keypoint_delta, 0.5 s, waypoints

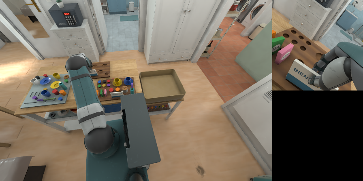R -469 736 748, -19 98 2, -20 -6 98, 4, tips 15 37 125, 21 56 125, 4 55 126. Base. Head -100 56. Camera 1641, 0 82 57, 100 0 0

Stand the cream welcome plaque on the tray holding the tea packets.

R505503503496499500499500492t500505499i501498499m500498499 B499500500
